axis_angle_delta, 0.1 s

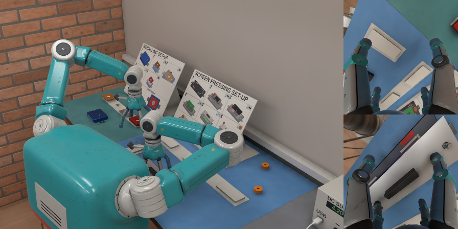R 291 -39 57, -1 -1 -100, 98 -21 -1, 120, tips 0 -68 125, 73 0 123, 0 65 126, -73 0 124. L 423 211 125, 0 0 -100, 33 94 0, 126, tips 0 73 123, 73 0 123, 0 -73 123, -73 0 123. Base. Camera -498 -955 938, 62 63 -47, 71 -71 -3

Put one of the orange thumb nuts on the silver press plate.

right position: 0.0 0.0 0.0; gripper: 12.6; thumb: 0.0 -0.3 -0.1; index: 0.0 0.0 0.0; middle: 0.0 0.7 -0.3; ring: -0.4 0.0 -0.3
left position: 0.0 0.0 0.0; gripper: 12.6; thumb: 0.0 0.0 0.0; index: 0.0 0.0 0.0; middle: 0.0 0.0 0.0; ring: 0.0 0.0 0.0
base: 0.0 0.0 0.0
